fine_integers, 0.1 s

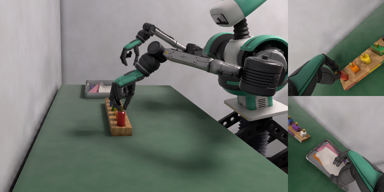R 543 -359 170, -1 0 -100, 98 20 -1, 32, tips 15 23 124, 23 70 125, 7 70 125, -10 40 66, -21 39 60. L 595 246 100, 4 2 -100, -100 -1 -4, 2, tips 15 -39 125, 24 -54 125, 6 -58 126, -10 -43 56, -22 -42 51. Base. Camera 618 1174 370, -10 -97 -24, -99 9 5
54293,-35916,16988,-19802,-24297,12,3219,1509,2323,12425,2333,7047,12534,651,7036,12518,-964,4014,6568,-2139,3912,5959,59454,24625,10027,-22059,21761,-289,243,1545,-3874,12505,2359,-5395,12539,590,-5838,12561,-1010,-4321,5551,-2226,-4236,5058,0,0,0

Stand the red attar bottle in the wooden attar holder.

54304,-35920,16979,-19801,-24297,12,3233,1526,2330,12427,2330,7053,12532,649,7043,12515,-966,4023,6577,-2086,3913,5901,59382,24627,9375,-22067,21758,-287,0,1480,-4985,12156,2272,-5060,12424,568,-5075,12197,-1026,-4306,5567,-2182,-4183,5105,-2,6,2
